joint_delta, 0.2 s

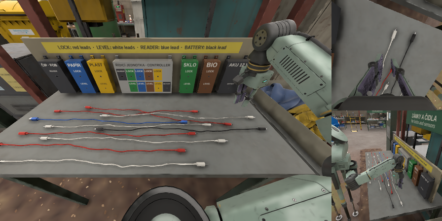R joints 85 109 -69 88 101 -109 78, 633 -339 110, 5 -13 -99, -94 -33 0, 21. Torso joints 520. Base. Head 0 42. Camera 239 0 407, 74 0 -67, 0 -100 0

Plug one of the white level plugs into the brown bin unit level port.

R492499469424487500516500
